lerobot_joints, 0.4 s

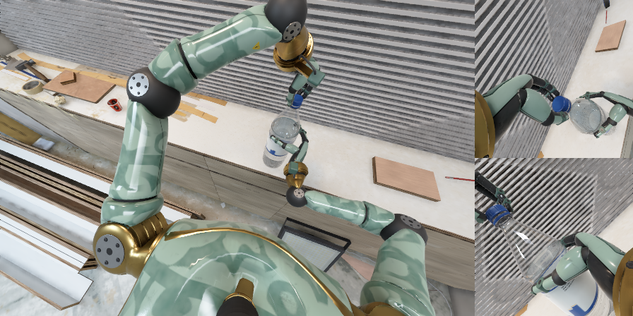R joints 68 33 81 120 -30 78 8, 467 -12 1091, 64 77 1, 77 -64 0, 80, tips 13 -7 104, 19 86 105, 5 85 106. L joints 123 12 88 66 101 74 -152, 471 -5 1218, 0 0 -100, -87 49 0, 34, tips 13 -16 105, 21 -63 105, 5 -62 105. Torso joints 762. Camera 119 21 1485, 46 17 -87, 34 -94 0
{"right_j1.pos": 67.6, "right_j2.pos": 33.1, "right_j3.pos": 81.0, "right_j4.pos": 120.5, "right_j5.pos": -29.7, "right_j6.pos": 77.8, "right_j7.pos": 8.3, "right_grip.pos": 100, "right_thumb_x.pos": 13.3, "right_thumb_y.pos": -7.3, "right_thumb_z.pos": 104.0, "right_index_x.pos": 18.7, "right_index_y.pos": 86.4, "right_index_z.pos": 104.9, "right_middle_x.pos": 4.7, "right_middle_y.pos": 85.1, "right_middle_z.pos": 105.7, "left_j1.pos": 122.9, "left_j2.pos": 12.0, "left_j3.pos": 87.7, "left_j4.pos": 65.6, "left_j5.pos": 101.1, "left_j6.pos": 73.7, "left_j7.pos": -152.3, "left_grip.pos": 42, "left_thumb_x.pos": 13.4, "left_thumb_y.pos": -16.0, "left_thumb_z.pos": 104.5, "left_index_x.pos": 20.7, "left_index_y.pos": -62.9, "left_index_z.pos": 105.5, "left_middle_x.pos": 4.8, "left_middle_y.pos": -62.3, "left_middle_z.pos": 105.2, "t1.pos": 762.2}

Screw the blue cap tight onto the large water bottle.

{"right_j1.pos": 67.4, "right_j2.pos": 33.1, "right_j3.pos": 80.8, "right_j4.pos": 120.2, "right_j5.pos": -29.9, "right_j6.pos": 77.7, "right_j7.pos": 8.3, "right_grip.pos": 81, "right_thumb_x.pos": 9.5, "right_thumb_y.pos": 36.8, "right_thumb_z.pos": 103.1, "right_index_x.pos": 17.3, "right_index_y.pos": 56.4, "right_index_z.pos": 106.7, "right_middle_x.pos": 4.9, "right_middle_y.pos": 62.1, "right_middle_z.pos": 103.7, "left_j1.pos": 130.1, "left_j2.pos": -5.7, "left_j3.pos": 75.9, "left_j4.pos": 52.7, "left_j5.pos": 97.0, "left_j6.pos": 89.9, "left_j7.pos": -108.3, "left_grip.pos": 48, "left_thumb_x.pos": 12.4, "left_thumb_y.pos": -14.0, "left_thumb_z.pos": 104.5, "left_index_x.pos": 20.5, "left_index_y.pos": -65.9, "left_index_z.pos": 105.4, "left_middle_x.pos": 4.8, "left_middle_y.pos": -65.2, "left_middle_z.pos": 105.1, "t1.pos": 762.0}
